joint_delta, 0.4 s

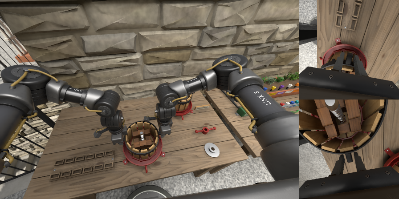R joints 89 15 -113 112 -68 -9 91, 428 -114 170, 0 0 -100, 100 7 0, 30. L joints 90 14 -115 115 -67 -10 102, 412 114 169, 0 0 -100, 100 7 0, 30. Torso joints 877. Base. Camera 130 -9 773, 68 -8 -73, -12 -99 0

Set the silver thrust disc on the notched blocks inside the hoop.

R533575490579500500498532 L547530506549494530517540 B500500500
